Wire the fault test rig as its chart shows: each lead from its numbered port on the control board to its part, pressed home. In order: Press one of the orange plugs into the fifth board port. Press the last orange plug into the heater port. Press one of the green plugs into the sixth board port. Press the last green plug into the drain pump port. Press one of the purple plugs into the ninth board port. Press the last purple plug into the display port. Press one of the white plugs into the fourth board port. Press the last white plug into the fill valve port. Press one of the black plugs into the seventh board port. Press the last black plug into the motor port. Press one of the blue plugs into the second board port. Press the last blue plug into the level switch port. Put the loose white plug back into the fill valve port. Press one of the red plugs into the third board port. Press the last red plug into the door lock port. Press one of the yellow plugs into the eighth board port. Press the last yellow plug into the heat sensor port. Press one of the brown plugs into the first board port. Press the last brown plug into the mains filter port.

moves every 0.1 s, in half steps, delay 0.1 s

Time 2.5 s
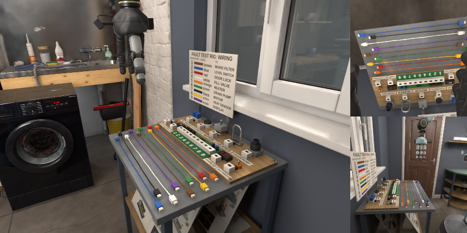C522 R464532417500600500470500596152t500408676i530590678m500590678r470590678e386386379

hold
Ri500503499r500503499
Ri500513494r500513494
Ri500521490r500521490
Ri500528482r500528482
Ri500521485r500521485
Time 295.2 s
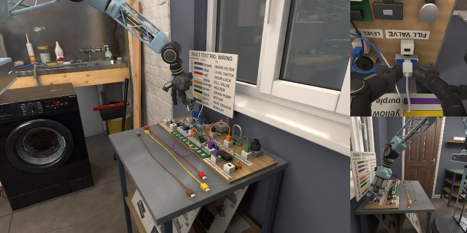C522 R513593510528594519455496589009t500481675i530595677m500513678r470598675e402459488

R501514498
hold
hold
R499504502
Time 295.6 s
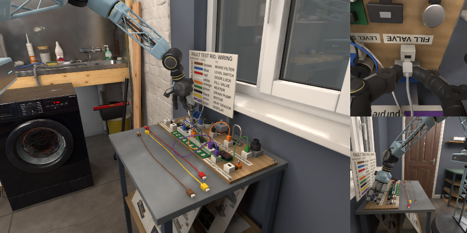C522 R513596510529594519455496589009t500481675i530594677m500513678r470598675e403460488

R499510502500498497500
R499516502498498496500
R500516500
R500518500
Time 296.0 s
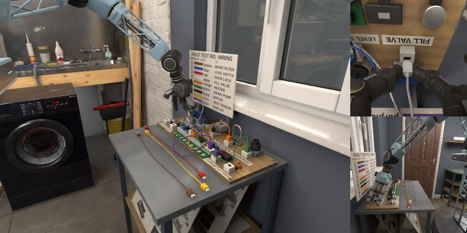C522 R513599510530594519454497589009t500481675i530594677m500513678r470598675e403461488

R501520498
R500522500
R500526500
R498522499
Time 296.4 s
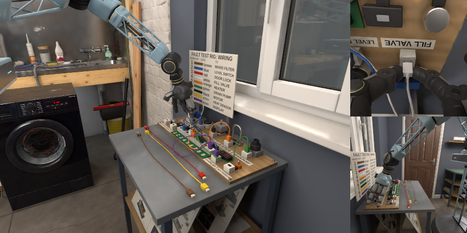C522 R513601510530593519454497589009t500481675i530594677m500514678r470598675e404463488

hold
hold
hold
hold
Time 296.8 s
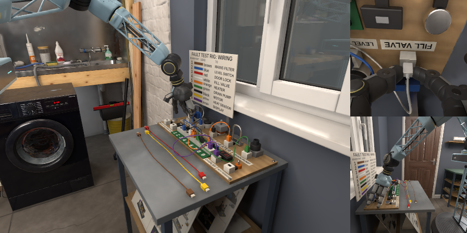C522 R513602510531593519454497589009t500481675i530594677m500514677r470598675e404463488

R500506500
R500498500t500518493m500472486r500499500
Rt500513495i500508496m500480490r500506496
Rt500503499i500517491m500496497r500519488
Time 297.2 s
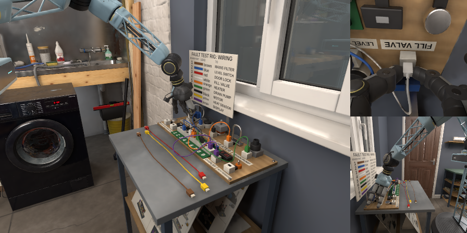C522 R513602510530594519454497589009t500481675i530595677m500514677r470597676e404463488

Rt500496500i500527482m500507500r500523485
Rt500495501i500522485m500508501r500519487
Rt500494501i500514489m500508501r500512490
Rt500495501i500507494m500505501
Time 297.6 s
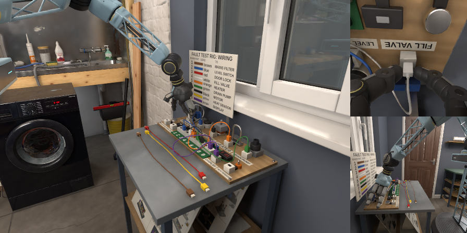C522 R513602510530594519454497589019t500478675i530621660m500520678r470620661e404463488

R500498500t500498500m500501500
R498494499i500504496
R494474495t500501500i500503497
R491448486
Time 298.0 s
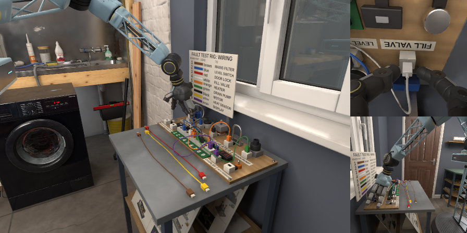C522 R513601510530594519454497589024t500475676i530621660m500523678r470624657e403461488

R497424468
R507412450i500503497
R514410441
R513418442499498502500t500501500i500505495m500498500
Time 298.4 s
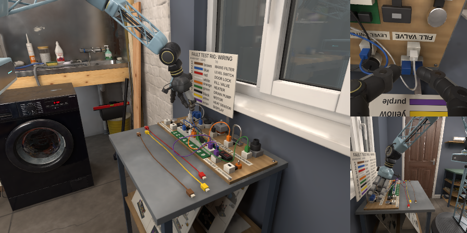C522 R513585503531593519454497589023t500476676i530619662m500522678r470624657e401447484

R497440458496488502500t500502499i500505496m500496499r500499502
R479462474493476502500t500501500i500506495m500499500r500500501
R463484490490468503500t500502499i500504496m500497499r500499501
R454496498490464503500t500504499i500499500m500495498r500494505
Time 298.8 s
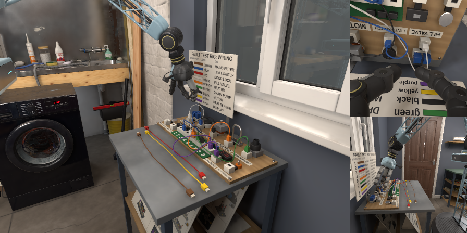C522 R511574495528594520444499583020t500477675i530622659m500520678r470625657e399438480

R450504503490462503500t500499500i500502498m500499500r500500499
R451506506489462504500t500500501m500502501r500503497
R450508507489462504500r500503497
R450506507490462503500r500503497
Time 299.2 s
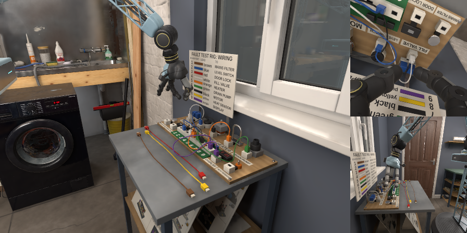C522 R500575496520596519423503564018t500477675i530625657m500519678r470619662e397434479

R449504505490462503500
R449506505490462503500r500504496
R450506507490462503500
R450506507490462503500
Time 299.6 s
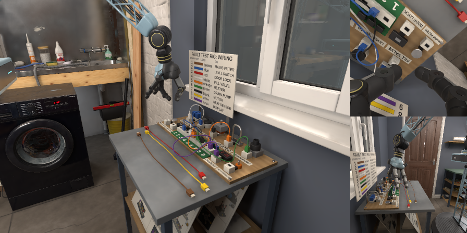C522 R489576497514597518408506539019t500477676i530625656m500520678r470616665e393431478

R450504507490462503500r500506495
R450506507490462503500
R450508507490462503500
R450510507489462504500r500505496
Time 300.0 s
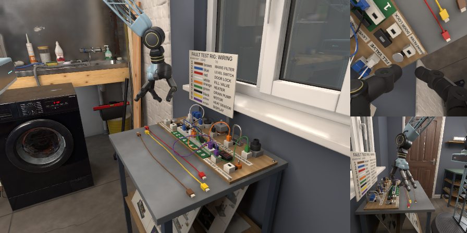C522 R478577499508599514401506512019t500477676i530625656m500520678r470618663e389429479

R450514507488462503500r500505496
R450520507489462502500r500505496
R450530507490462503500r500504496
R451540506490462503500r500503497
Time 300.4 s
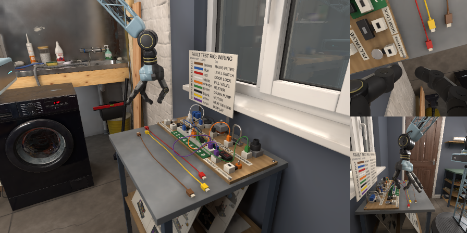C522 R468581500504600508402505483019t500477676i530625656m500520678r470622659e385430481

R452560507490464503500
R455578507490468503500
R466574505493474502500
R476558502496480502500
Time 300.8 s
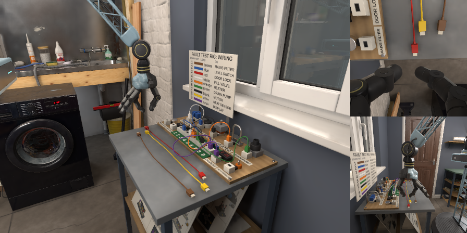C522 R459592501501600502408501461019t500477676i530625656m500520678r470624657e384436485

R487530500
hold
hold
hold
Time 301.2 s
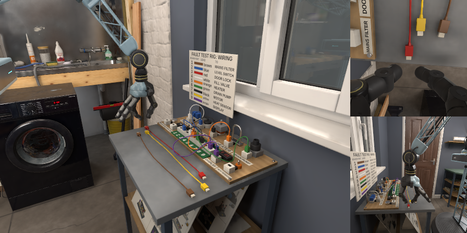C522 R455600502500600500412500453019t500477676i530625656m500520678r470624657e385440487

hold
R509516482
R518532466
R518540466
R512538477
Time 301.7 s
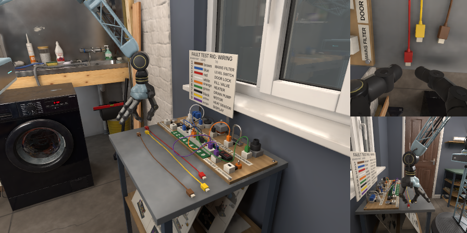C522 R458604497500600500412500453019t500477676i530625656m500520678r470624657e390443486

R504534488
R502532494
R500520500
hold
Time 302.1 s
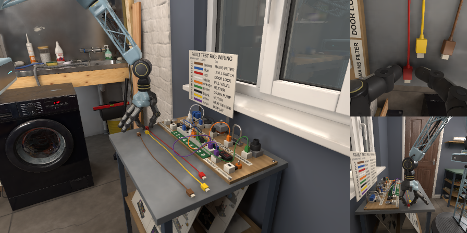C522 R459611495500600500412500453018t500478676i530625656m500520678r470624657e394447487

Rt500499500
Rt500501500m500499500
Rt500504500m500495500
hold
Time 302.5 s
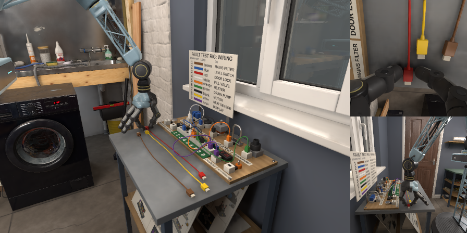C522 R459611495500600500412500453017t500479675i530625656m500519678r470624657e394447487

hold
Rt500501500m500499500
Rt500502499i500498502m500496498r500498502
Rt500503499i500493506m500494498r500493506
Rt500504499
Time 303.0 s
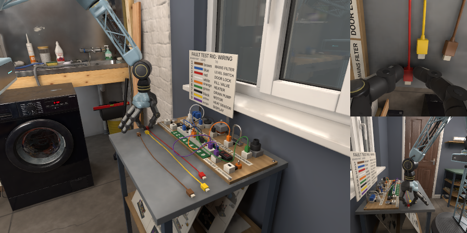C522 R459611495500600501412500453012t500480675i530623658m500516678r470623659e394447487

Ri500493506r500492506
Ri500492506r500492506
Ri500492506r500492506
R498500499i500494504r500492505
